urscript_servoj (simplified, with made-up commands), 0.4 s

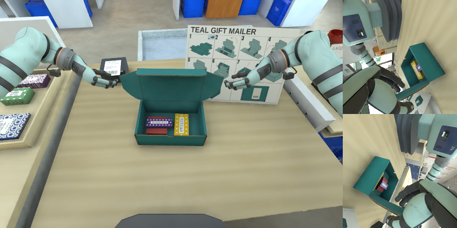R joints 53 55 -26 81 150 -98 -106, 554 -199 194, 53 61 -59, -78 63 -6, 31, tips 13 18 104, 18 61 106, 3 61 105. L joints 60 60 -39 76 158 -94 -114, 562 202 193, 51 -62 -60, 80 60 6, 31, tips 13 -18 104, 18 -61 105, 3 -61 105. Torso joints 231. Base. Head 0 45. Camera 147 0 547, 60 0 -80, 0 -100 0
right: servoj([0.9273, 0.9581, -0.4459, 1.4072, 2.6214, -1.7143, -1.8432])
right: rq_move(158)
right: set_thumb([0.013, 0.018, 0.104])
right: set_index([0.018, 0.061, 0.106])
right: set_middle([0.003, 0.061, 0.105])
left: servoj([1.0498, 1.0429, -0.6809, 1.3342, 2.7625, -1.6407, -1.9951])
left: rq_move(157)
left: set_thumb([0.013, -0.018, 0.104])
left: set_index([0.018, -0.061, 0.105])
left: set_middle([0.003, -0.061, 0.105])
set_torso([0.231])
set_base([0.000, 0.000, 0.0000])
set_head([0.0005, 0.7803])

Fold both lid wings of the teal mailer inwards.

right: servoj([0.9820, 0.8758, -0.5021, 1.3513, 2.5955, -1.6870, -1.7925])
right: rq_move(200)
right: set_thumb([0.014, 0.030, 0.102])
right: set_index([0.018, 0.051, 0.104])
right: set_middle([0.003, 0.056, 0.104])
left: servoj([1.0423, 0.9042, -0.5992, 1.2941, 2.6682, -1.6885, -1.8580])
left: rq_move(201)
left: set_thumb([0.014, -0.031, 0.102])
left: set_index([0.017, -0.052, 0.103])
left: set_middle([0.003, -0.057, 0.104])
set_torso([0.232])
set_base([0.000, 0.000, 0.0001])
